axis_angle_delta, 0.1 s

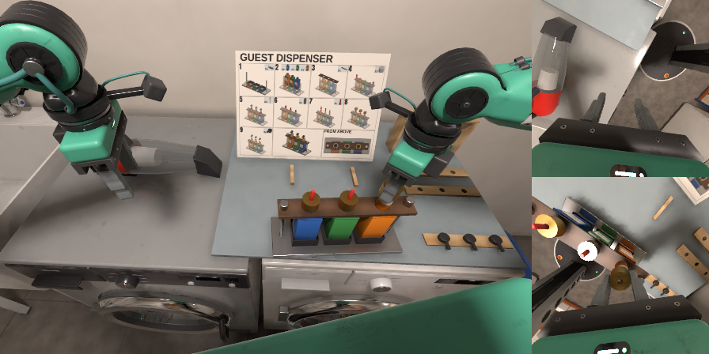R 365 -307 198, -1 1 -100, 57 -82 -1, 35. L 443 158 251, 0 0 -100, -100 -3 0, 54. Base. Camera 130 -16 569, 64 -13 -76, -20 -98 0

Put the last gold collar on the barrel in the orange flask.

right position: 0.0 -0.1 -0.1; gripper: 2.4
base: 0.0 0.0 0.0
